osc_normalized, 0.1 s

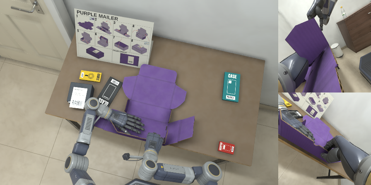R 425 60 911, 17 0 -99, 98 3 17, 0, tips 15 39 124, 20 51 124, 4 51 125, -13 52 121, -28 53 109. L 467 195 797, -19 -50 -84, 3 86 -51, 30, tips 56 -104 74, 27 -144 97, 4 -153 102, -18 -145 98, -40 -124 85. Base. Camera 212 52 2279, 30 9 -95, 26 -97 -1

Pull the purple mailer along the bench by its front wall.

[0.000, 0.000, 0.000, 0.000, 0.000, 0.000, 1.00, 0.000, 0.000, 0.000, 0.000, -0.007, 0.001, 0.000, 0.000, 0.000, 0.000, 0.000, 0.000, 0.000, 0.000, 0.000, 0.000, 0.000, 0.000, 0.000, 0.000, 0.000, 0.38, 0.000, 0.000, 0.000, 0.000, 0.000, 0.000, 0.000, 0.000, 0.000, 0.000, 0.000, 0.000, 0.000, 0.000, 0.000, 0.000, 0.000, 0.000]
